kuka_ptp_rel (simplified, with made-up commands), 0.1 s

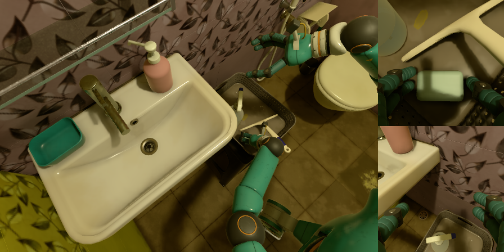R joints 17 72 52 129 -101 74 -75, 502 -399 888, 78 21 -58, 26 -97 0, 93, tips 0 -56 146, 12 55 147, -12 54 147. L joints 105 -17 -94 49 -125 51 -58, 362 -343 489, 21 -36 -91, -94 -34 -8, 74, tips 0 46 145, 12 -44 147, -12 -47 147. Torso joints 252. Camera 449 24 1360, 21 -29 -93, -85 -52 -3

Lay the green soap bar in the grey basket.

R: GRIP(93.4)
L: PTP_REL {A1 0.48, A2 0.54, A3 0.21, A4 1.27, A5 -0.05, A6 0.55, A7 0.59}
L: GRIP(74.4)
